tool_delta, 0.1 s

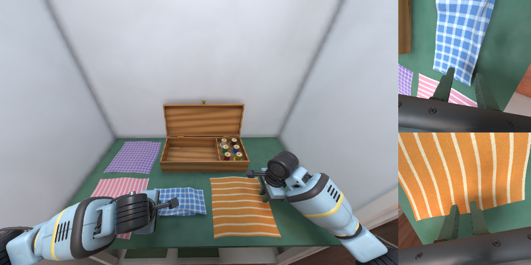R 271 553 273, 1 100 -1, -1 1 100, 20. L -157 531 214, 0 92 40, 1 40 -92, 35. Base. Head 0 38. Camera 610, 0 62 79, 100 0 0

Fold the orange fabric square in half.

R500500500500500500500 L531491505494500500508 B500500500 E499500
